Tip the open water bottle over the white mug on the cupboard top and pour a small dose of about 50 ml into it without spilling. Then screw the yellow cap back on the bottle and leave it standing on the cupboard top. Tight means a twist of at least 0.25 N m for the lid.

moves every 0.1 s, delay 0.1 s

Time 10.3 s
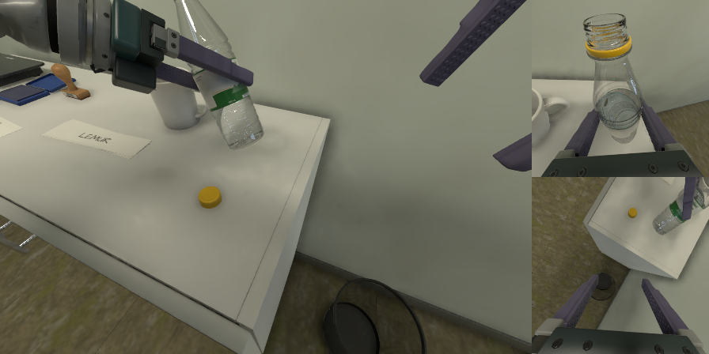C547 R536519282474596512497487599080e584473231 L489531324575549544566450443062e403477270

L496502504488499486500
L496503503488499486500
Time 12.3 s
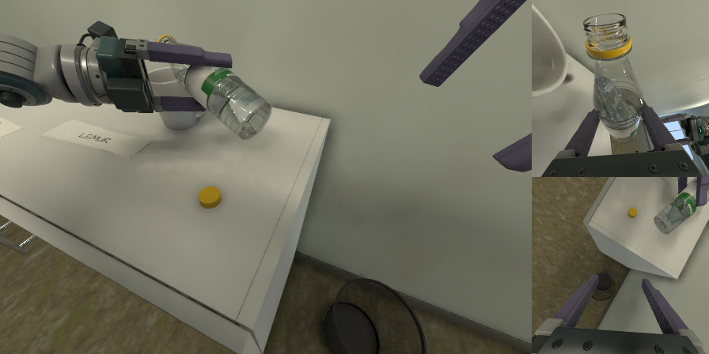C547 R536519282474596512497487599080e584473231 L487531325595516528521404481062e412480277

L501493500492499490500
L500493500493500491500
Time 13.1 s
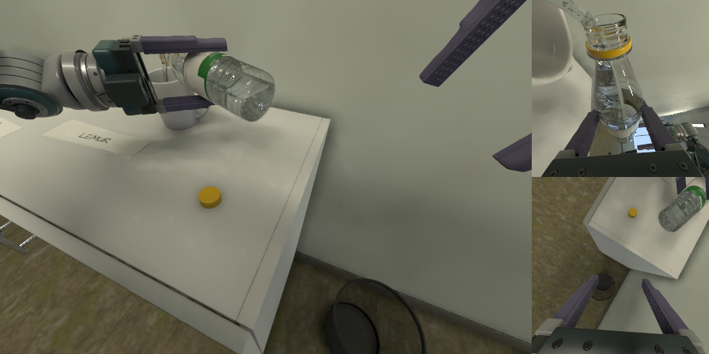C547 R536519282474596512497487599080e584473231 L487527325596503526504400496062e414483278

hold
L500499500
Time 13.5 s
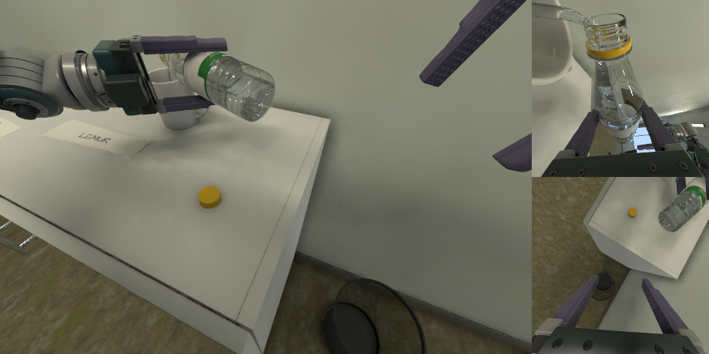C547 R536519282474596512497487599080e584473231 L488527325596503526504400496062e414483277

hold
hold
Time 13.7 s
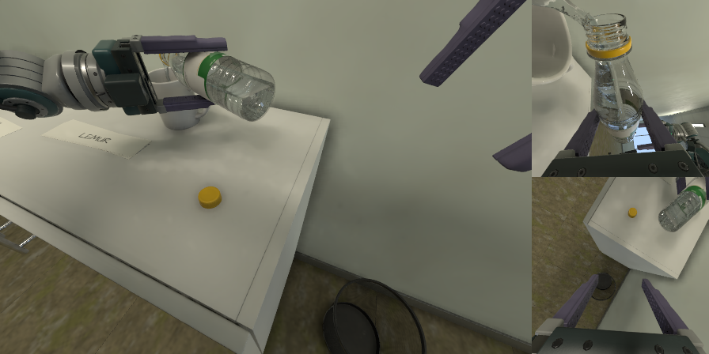C547 R536519282474596512497487599080e584473231 L488527325596503526504400496062e414483277

hold
hold
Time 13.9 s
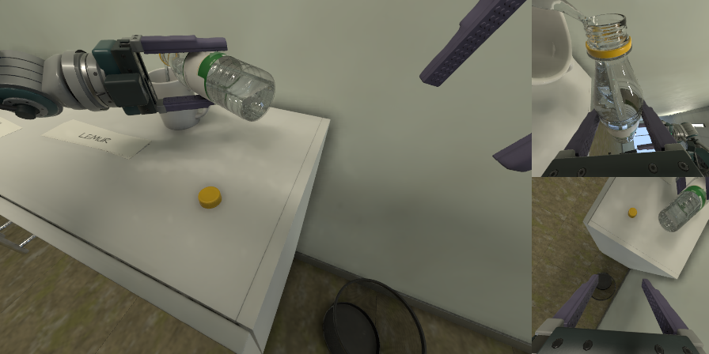C547 R536519282474596512497487599080e584473231 L488527325596503526504400496062e414483277

hold
hold
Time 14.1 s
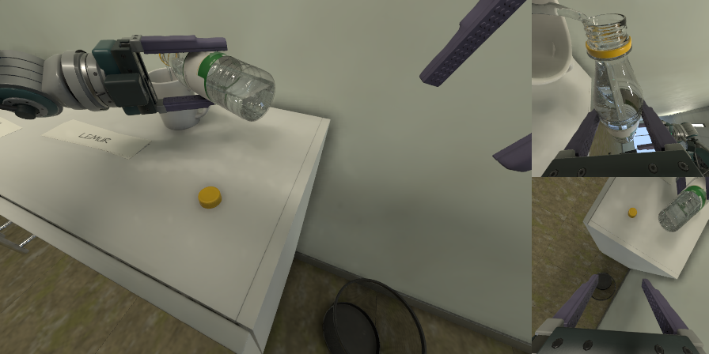C547 R536519282474596512497487599080e584473231 L488527325596503526504400496062e414483277

hold
hold
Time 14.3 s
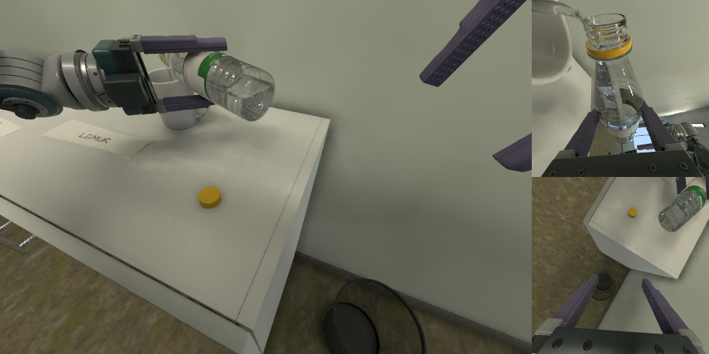C547 R536519282474596512497487599080e584473231 L487527325596503526504400496062e414483277

hold
hold
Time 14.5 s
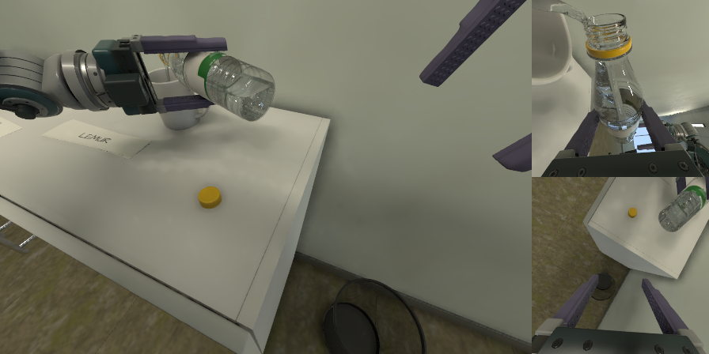C547 R536519282474596512497487599080e584473231 L487527325596503526504400496062e414483277

hold
hold
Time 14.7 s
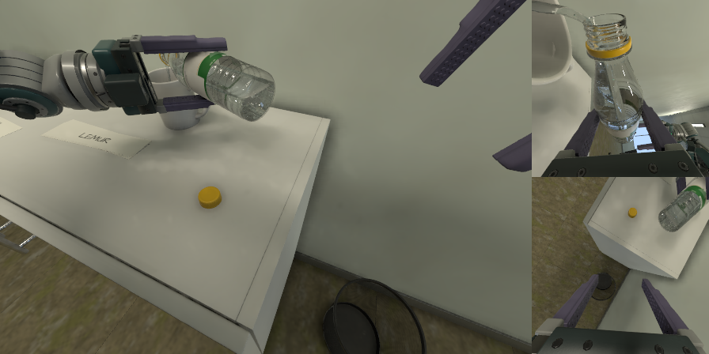C547 R536519282474596512497487599080e584473231 L488527325596503526504400496062e414483277

hold
hold
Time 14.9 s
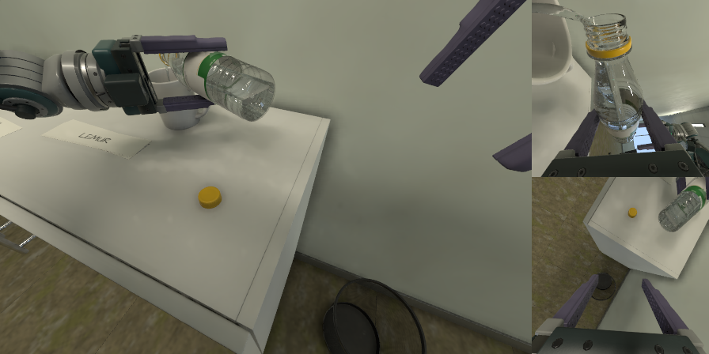C547 R536519282474596512497487599080e584473231 L488527325596503526504400496062e414483277

hold
L500500500500500501500
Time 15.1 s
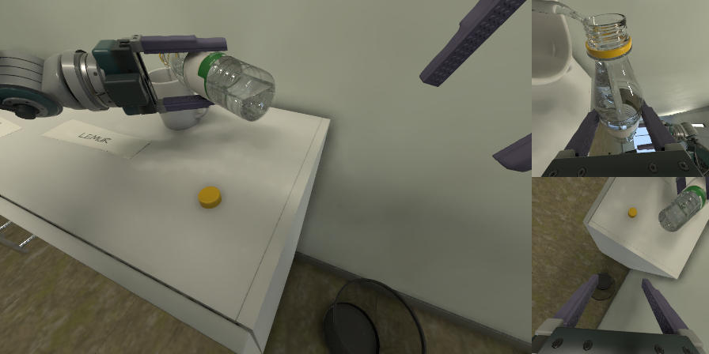C547 R536519282474596512497487599080e584473231 L488527325596503526504400496062e414483277

L500503500503500504500
L500507500506500507500
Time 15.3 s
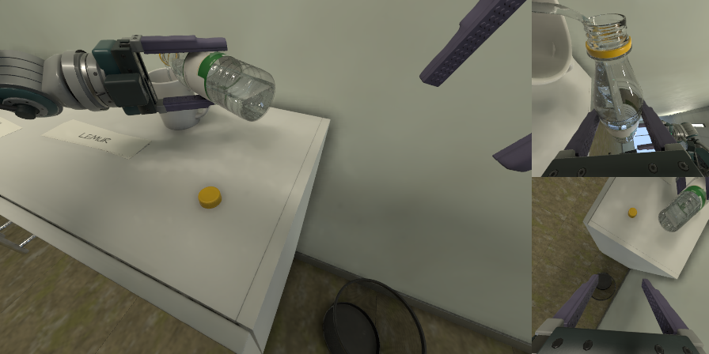C547 R536519282474596512497487599080e584473231 L488527325596503526504400496062e414482277

L499509501510500511500
L498509502512500514500
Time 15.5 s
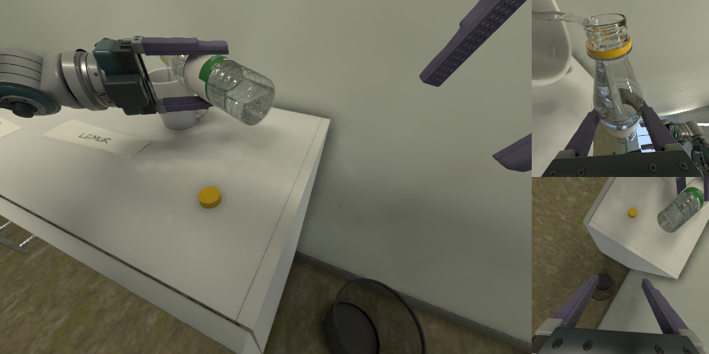C547 R536519282474596512497487599080e584473231 L488528325596506527509401492062e413482277

L497509502513500515500
L498509502513500515500
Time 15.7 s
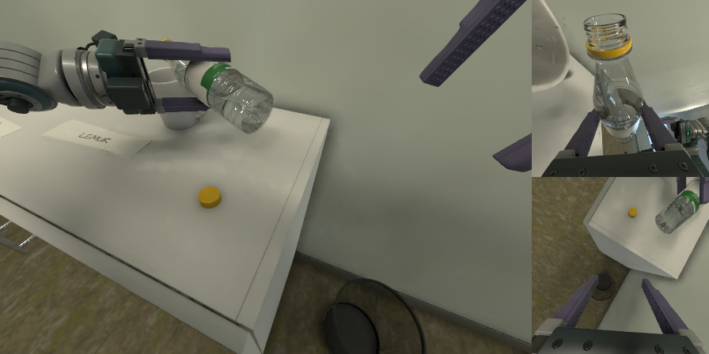C547 R536519282474596512497487599080e584473231 L487530325595513528518403484062e412481277

L499507500513500515500
L500504500513500516500
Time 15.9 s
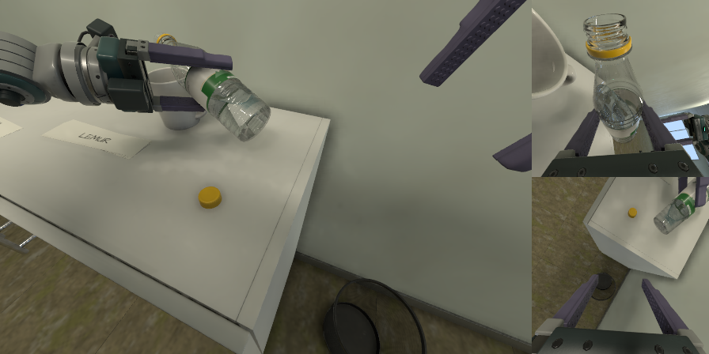C547 R536519282474596512497487599080e584473231 L487532325594520529528407476062e411479276

L501500498513500515500
L503497498513500515500
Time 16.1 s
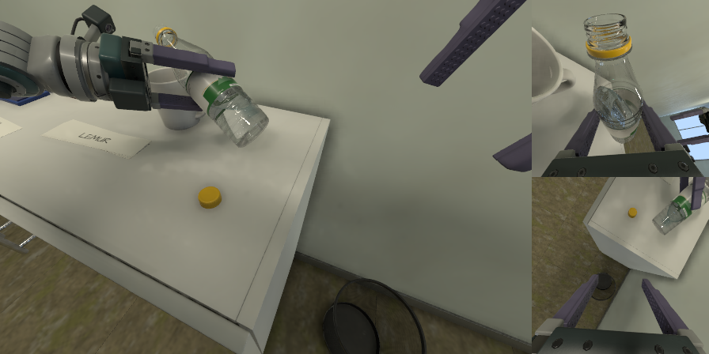C547 R536519282474596512497487599080e584473231 L487533325591528531538413467062e409477275

L503494498513500515500
L503494498513501515500
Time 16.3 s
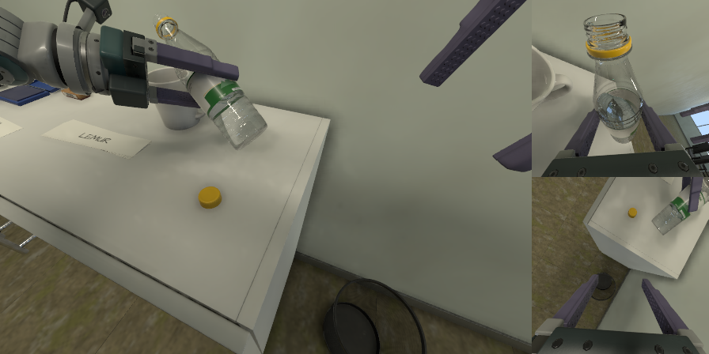C547 R536519282474596512497487599080e584473231 L487533325587534535547421460062e407476274

L505494497513502514500
L507495495513503513500
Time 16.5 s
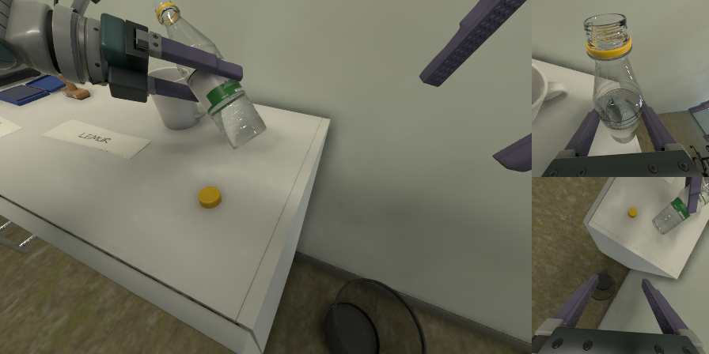C547 R536519282474596512497487599080e584473231 L488532325583540538555431453062e405474272

L510497492514506511500
L513498490514510510500
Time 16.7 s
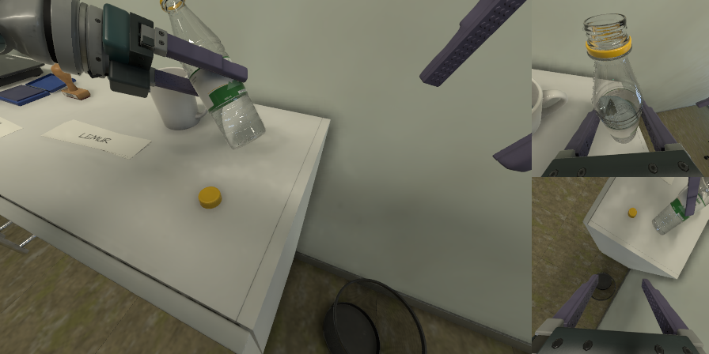C547 R536519282474596512497487599080e584473231 L490531323579545541561443444062e404475271

L515498490513513509500
L516497490513513509500
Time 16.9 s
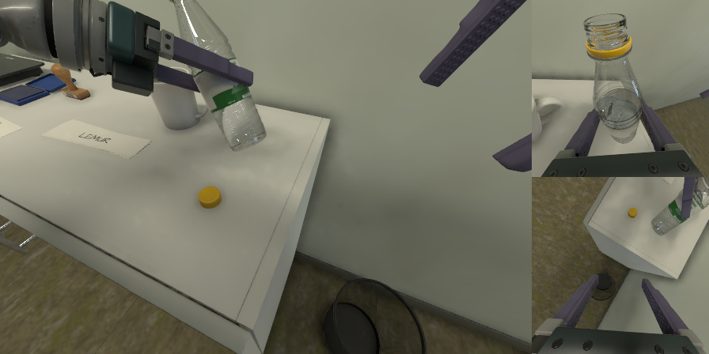C547 R536519281474596512497487599080e584473231 L492531321579547539560453435062e405475272

L516498490513513509500
L516499489513513509500
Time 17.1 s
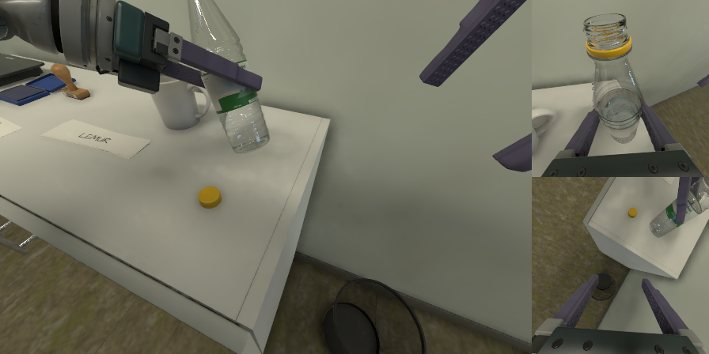C547 R536519282474596512497487599080e584473231 L495530320579548537556463426062e406474273

L516499490513513509500
L515499490513512509500
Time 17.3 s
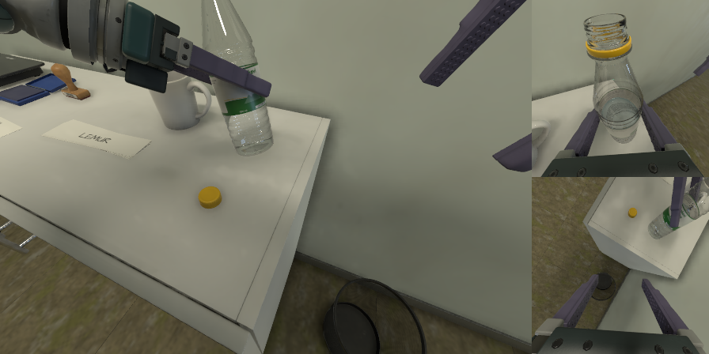C547 R536519282474596512497487599080e584473231 L498530318580550534551474418062e408473275

L516499490513512509500e507500506
L515500490513512509500e508502506
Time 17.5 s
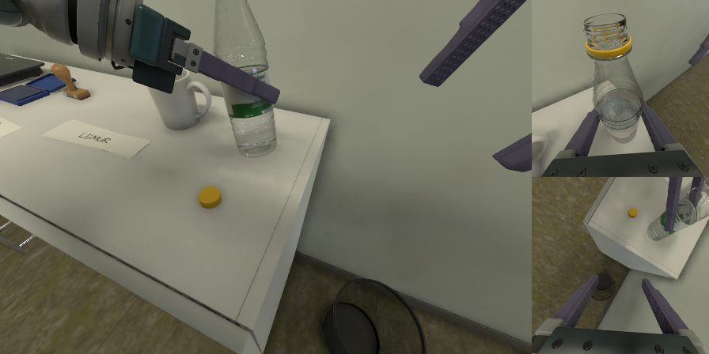C547 R536519282474596512497487599080e584473231 L501530316579552532547482414062e409473276

L512508492510510507500e508507505
L508516495507507504500
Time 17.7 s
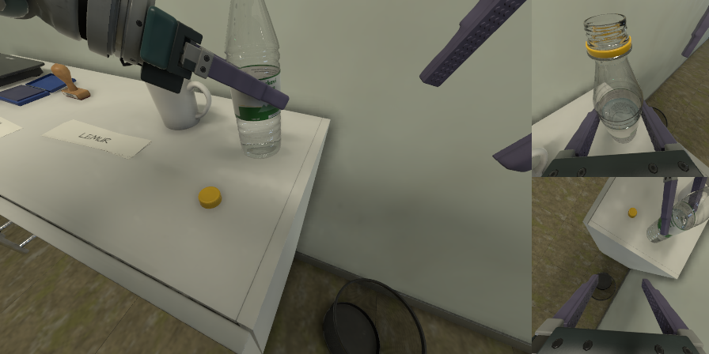C547 R536519282474596512497487599080e584473231 L504530314578554531541492409062e411473277

L503520497503503502500
L500517499
